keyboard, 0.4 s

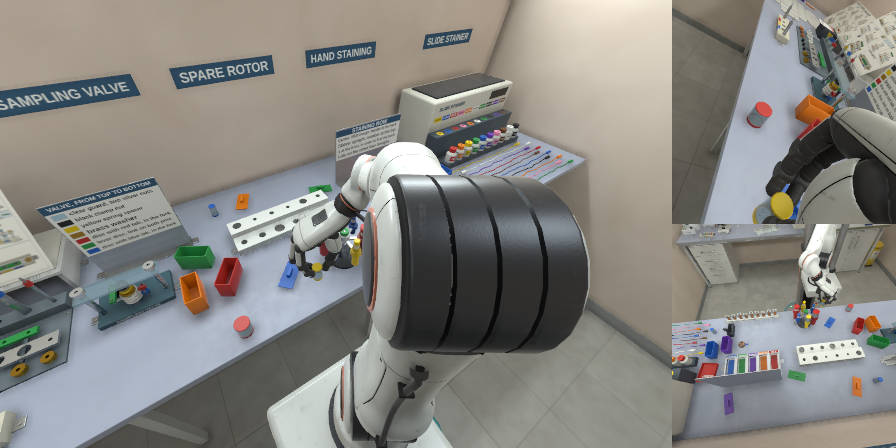R -50 573 412, -2 100 0, -97 -1 -22, 19, tips 21 44 176, 34 84 178, 8 85 177, -14 59 81, -30 59 74. Base. Head -32 45. Camera 702, 0 70 71, 100 0 0

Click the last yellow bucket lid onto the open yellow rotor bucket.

> d65 r52 w45 e7 x15 ring 0 2 0
